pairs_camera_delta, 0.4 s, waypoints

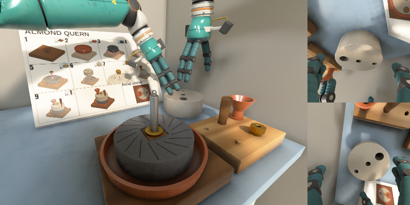R 138 -100 423, 6 90 44, -72 35 -60, 126, tips 0 -75 146, 12 74 147, -12 75 146. L 54 -67 443, 53 79 32, -1 -37 93, 126, tips 0 75 145, 12 -74 147, -12 -73 147. Base. Head 8 22. Camera 1004, 0 -93 -37

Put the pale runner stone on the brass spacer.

R: position x=+9 y=+29 z=+19 rotation rx=-1.8 ry=-34.7 rz=-18.0 thumb thumb_x=+0 thumb_y=+0 thumb_z=+0 index index_x=+0 index_y=-1 index_z=+0 middle middle_x=+0 middle_y=+0 middle_z=+0 | L: position x=+1 y=+3 z=+3 rotation rx=+0.6 ry=+0.4 rz=-0.3 thumb thumb_x=+0 thumb_y=+0 thumb_z=+1 index index_x=+0 index_y=+0 index_z=+0 middle middle_x=+0 middle_y=+1 middle_z=+0 | base forward=+0 left=+0 turn_left=+0.0
